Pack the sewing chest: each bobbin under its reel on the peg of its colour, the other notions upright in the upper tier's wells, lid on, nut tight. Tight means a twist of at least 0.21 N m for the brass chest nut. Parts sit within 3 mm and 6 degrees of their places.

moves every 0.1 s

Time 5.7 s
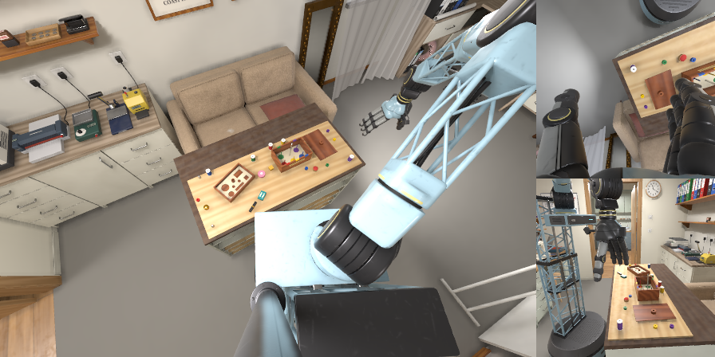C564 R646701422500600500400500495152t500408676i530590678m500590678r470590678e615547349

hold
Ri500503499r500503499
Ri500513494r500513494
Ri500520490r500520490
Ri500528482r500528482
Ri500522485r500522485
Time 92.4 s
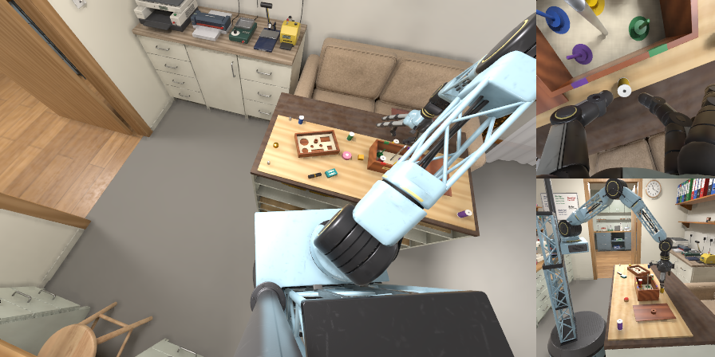C564 R675714416495600505426493566042t500467676i530625657m500532678r470624657e628561349

hold
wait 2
R500506500t500504500m500496500
R500513499t500506500m500494500
R501517499
R501515500t500506500m500494500
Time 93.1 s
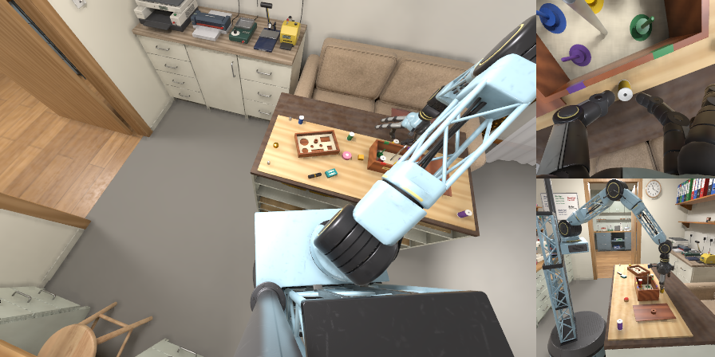C564 R675718416495600505426493566033t500471676i530625657m500527678r470624657e629564350

R500510500t500506500m500494500
R499506500t500506500m500494500
R500502500t500506500m500494500
R500501500t500502499m500497499
Rt500503499i500495504m500494498r500496504
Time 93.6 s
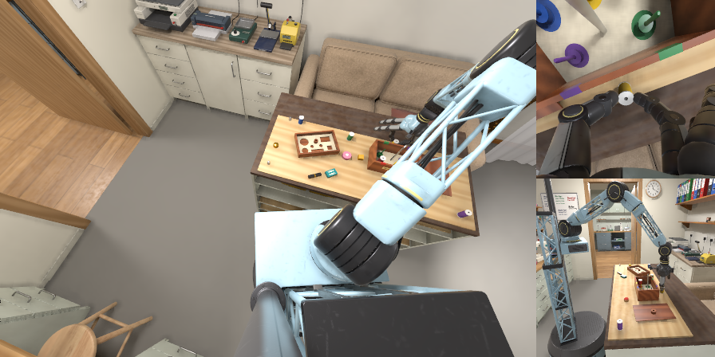C564 R675721416495600505426493566023t500476676i530625657m500522679r470624657e630566351

Ri500493506r500494505
R500500500i500493506r500493506
Ri500493506m500495498r500494505
Ri500493505r500493505
hold
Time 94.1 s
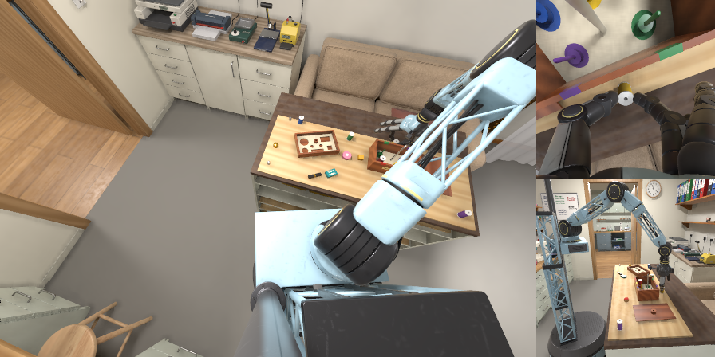C564 R675721416495600505426493566023t500476676i530614666m500522678r470615665e630566351

hold
R500490500i500498501r500497502
R500477499
R498457496
R496445490
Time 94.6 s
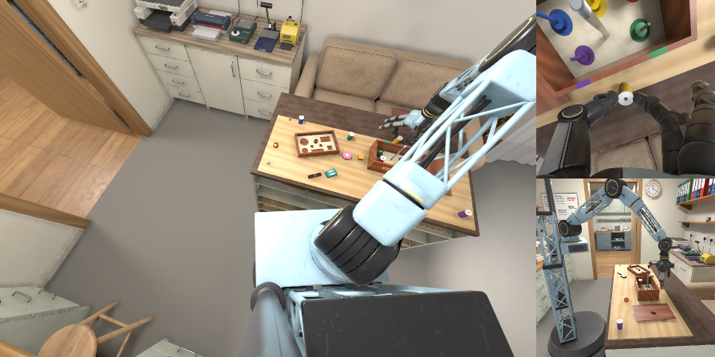C564 R675710415495600505426493566023t500476676i530611667m500522678r470611668e628560348

R494438485e481454478
R491440478e479453475
R488444472
R486448464
R483457456
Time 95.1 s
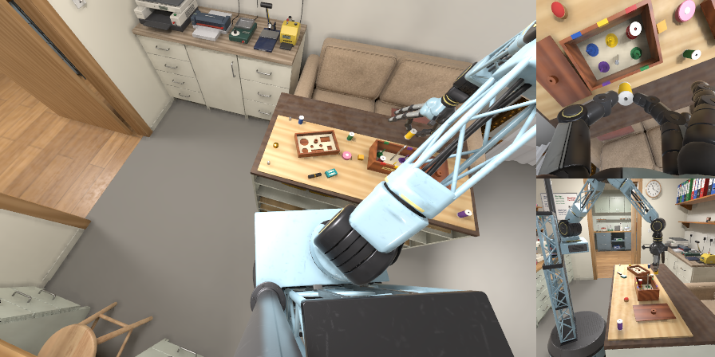C564 R670682401496600505425493566023t500476676i530611667m500522678r470611668e618536334

R481471451
R480499451
R483526456
R488547470
R494553483
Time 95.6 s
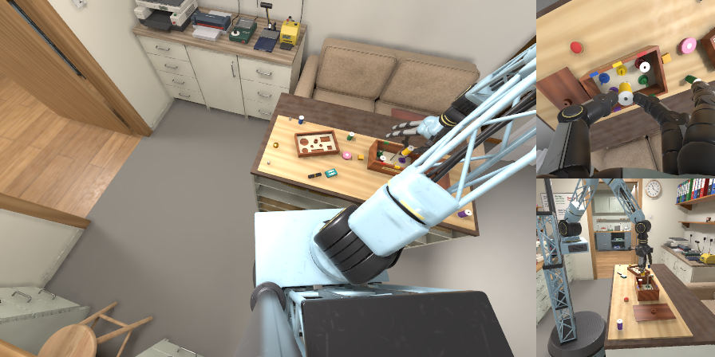C564 R662689382495600505426493566023t500476676i530611667m500522678r470611668e615528324

R497543493
R499528497
R499512499
hold
hold
hold
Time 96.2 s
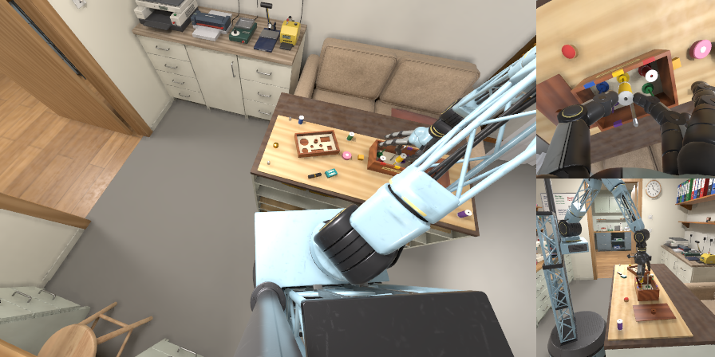C564 R662700380495600505426493566023t500476676i530611667m500522678r470611668e621535328

hold
R500500500
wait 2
R500503500
R500506500
R501507500
R500506500
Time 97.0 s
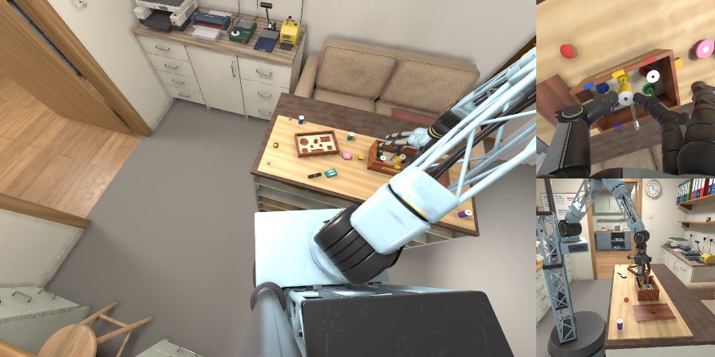C564 R662702380495600505426493566023t500476676i530611667m500522678r470611668e622536329

R500506499
R499507499
R500510500
R500514500
R500520500
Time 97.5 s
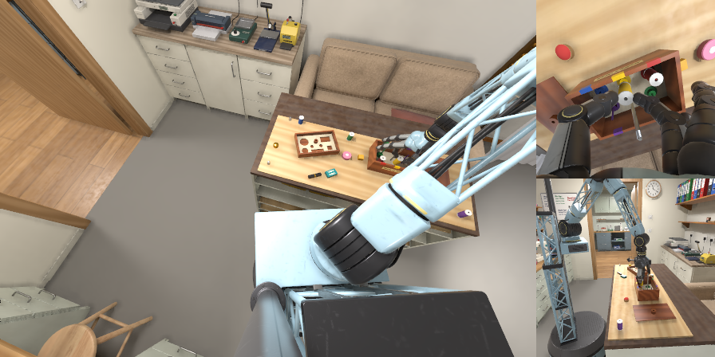C564 R662707380495600505426493566023t500476676i530611667m500522678r470611668e624539330

R500522500
R500516500
R500508500
R500502500
hold
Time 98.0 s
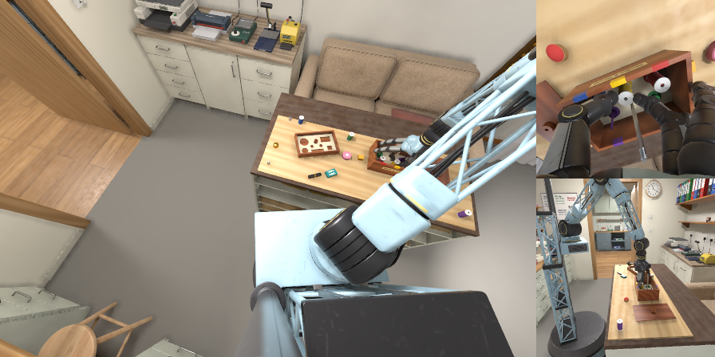C564 R662713380495600505426493566023t500476676i530611667m500522678r470611668e627543333

hold
hold
Rt500501499m500498499
R500499500t500499500m500499500
R500498500m500501500
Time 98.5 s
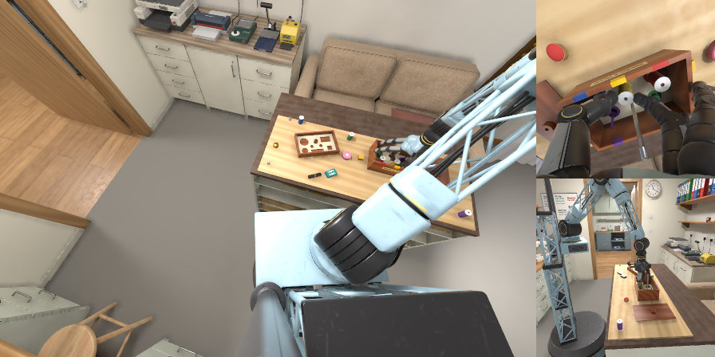C564 R662713380495600505426493566024t500475676i530611667m500523678r470611668e627543333

R500497500t500499500
Rt500499500m500501500
Rt500498500m500501500
Rt500497500m500503500
Rt500497500i500505497r500505496
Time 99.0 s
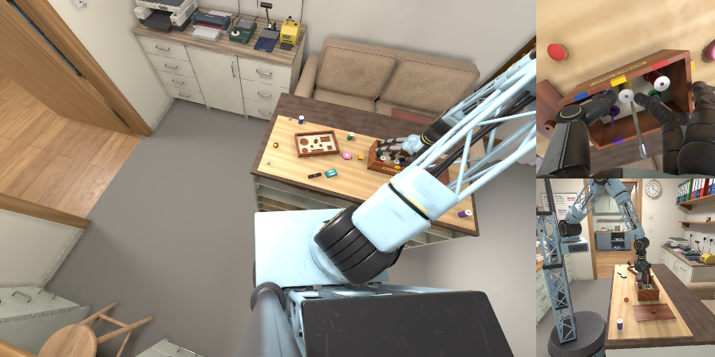C564 R662712380495600505426493566029t500473676i530611667m500525678r470611668e627543333

Ri500509493r500509493
R499494500t500498500i500511492r500511492
R499484500t500495500i500509493m500504500r500509493
R491476509t500495500m500505500r500506495
R476476525500499500500i500502498
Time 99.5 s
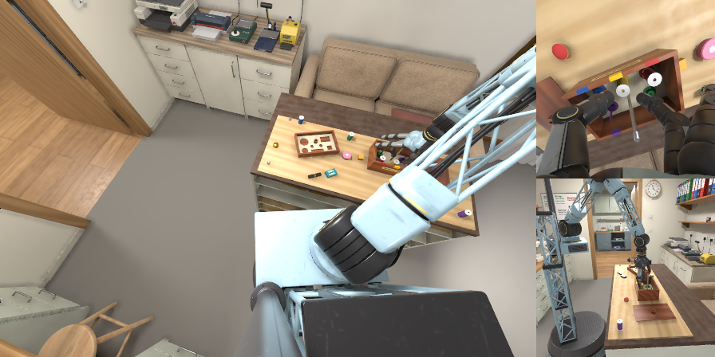C564 R660706383495600505426493566039t500468676i530624658m500530678r470623658e624539332

R461483541500498500500i500501499e468491522
R455492548499497500500r500501499
R454499549499497500500
R455504548500497500500
R455508548
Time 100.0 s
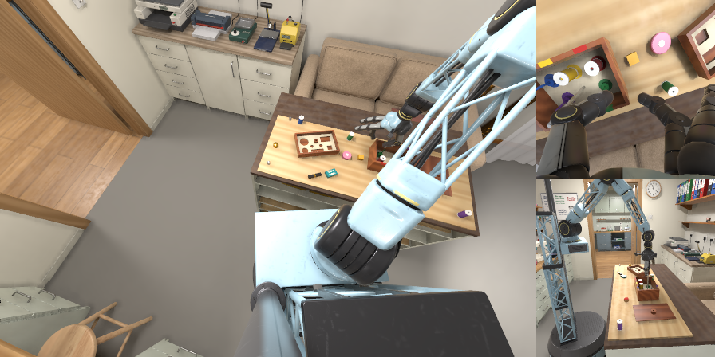C564 R638703406495600504423493563041t500467676i530624657m500531679r470624657e609538344

R455510548500498500500
R456514547500497500500
R459518545
R467520535501498500500
R479518522
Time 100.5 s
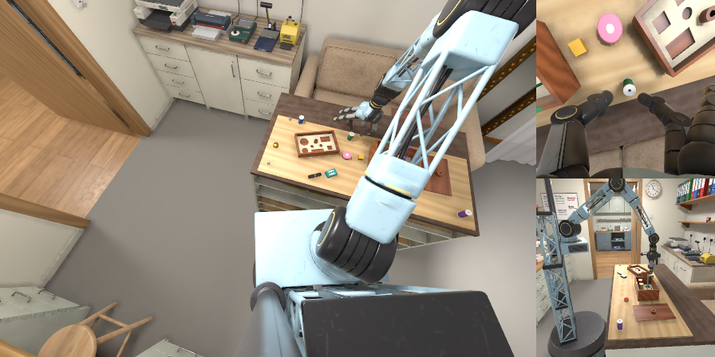C564 R618711427495600503420494560041t500467676i530624657m500531679r470624657e598547360

R490513510
hold
hold
hold
hold
hold
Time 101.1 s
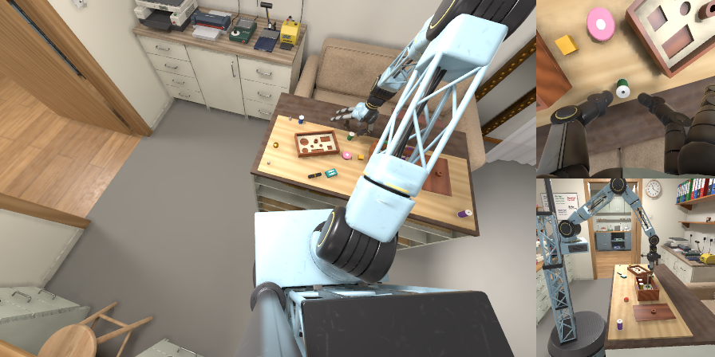C564 R617714429495600504420493560041t500467676i530624657m500531679r470624657e597550363

R500500500
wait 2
R502506500t500505500m500495500
R504512499t500506500m500494500
R504516499t500506500m500494500
R502515500t500506500m500494500
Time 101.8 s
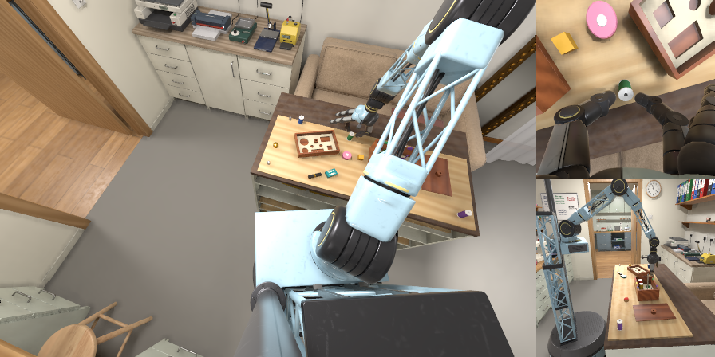C564 R618719429495600504420493560030t500472676i530624657m500526678r470624657e599552364

R499511500t500506500m500494500
R499507500t500506500m500494500
Rt500502499m500498499
Rt500503499i500497503m500494498r500497503
Ri500494505r500494505
